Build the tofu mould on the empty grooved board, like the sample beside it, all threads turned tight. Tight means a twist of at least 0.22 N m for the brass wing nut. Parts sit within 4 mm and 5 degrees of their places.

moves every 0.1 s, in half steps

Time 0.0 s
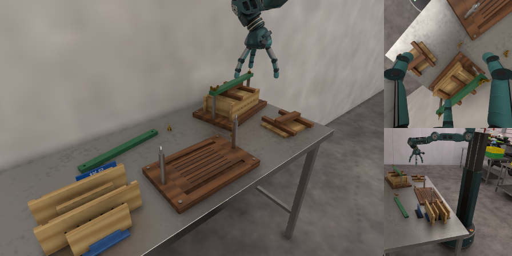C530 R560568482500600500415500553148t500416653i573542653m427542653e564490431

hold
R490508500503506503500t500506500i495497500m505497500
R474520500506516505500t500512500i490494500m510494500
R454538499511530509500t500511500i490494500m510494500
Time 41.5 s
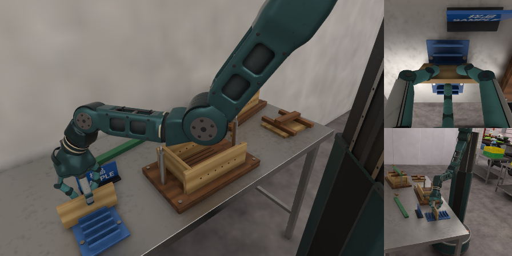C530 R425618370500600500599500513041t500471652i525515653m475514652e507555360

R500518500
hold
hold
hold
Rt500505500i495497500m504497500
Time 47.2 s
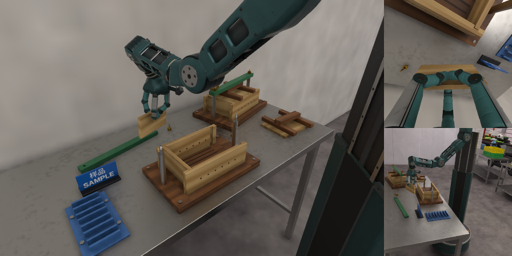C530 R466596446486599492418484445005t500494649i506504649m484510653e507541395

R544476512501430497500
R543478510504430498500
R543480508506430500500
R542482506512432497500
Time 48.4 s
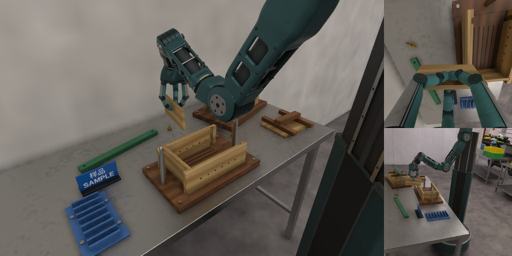C530 R484589450500600500501500400005t500494649i506504649m484510653e523555385

R500498500500500500500 B496500501
B487500504
R502498499 B474500511
B460499522
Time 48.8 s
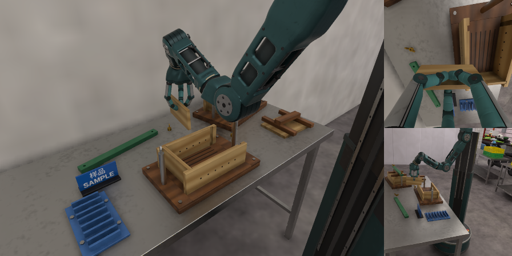C530 R490589450500600500500500400005t500494649i506504649m484510653e528555385

R510496498 B449498531
B440497533
B435496532
B434496531
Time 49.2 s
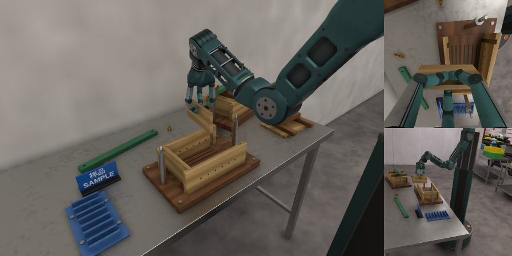C530 R509588442500600500507500400005t500494649i506504649m484510653e549555380

R498500501 B436496528
B442496524
B450497520
B462497513
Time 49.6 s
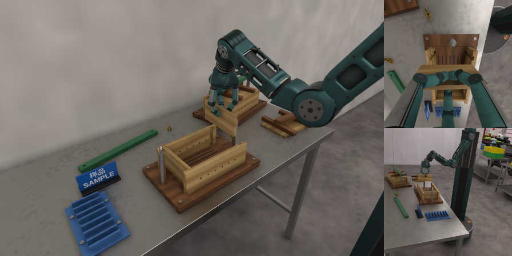C530 R527588436499600500514500401005t500494649i506504649m484510653e571555377

R496502501 B475497507
hold
hold
hold
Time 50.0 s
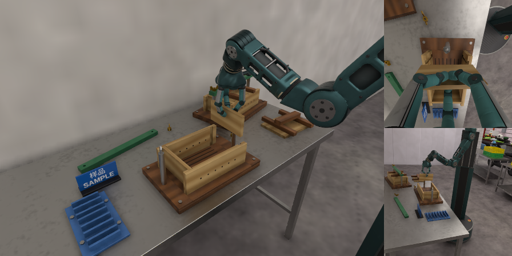C530 R530588436499600500514500401005t500494649i506504649m484510653e578555377

hold
hold
hold
hold
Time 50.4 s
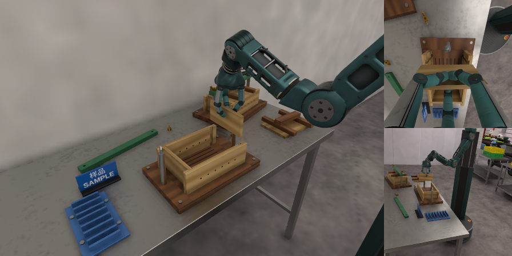C530 R530588436500600500514500401005t500494649i506504649m484510653e577555377

hold
hold
R499500504494500502500 B500500500
R502500506490500503500
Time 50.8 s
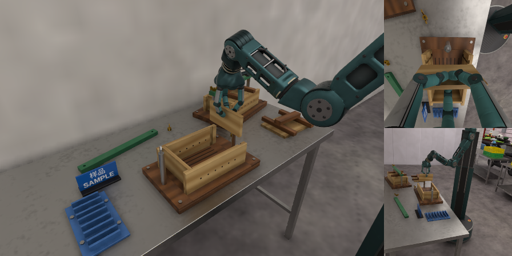C530 R529589437499600498514498401005t500494649i506504649m484510653e577555378

R504512507490500503500
R503528505492500502500
R501536502
R498534499
